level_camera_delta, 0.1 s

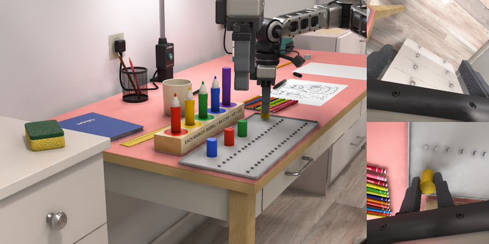R 218 422 1473, 0 100 0, -18 0 -98, 22. L 93 190 855, 0 100 0, -19 0 -98, 110. Base. Camera 1212, 0 30 95, 100 1 0

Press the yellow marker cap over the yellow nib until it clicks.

R482473485500500500489 L500500500 B500500500
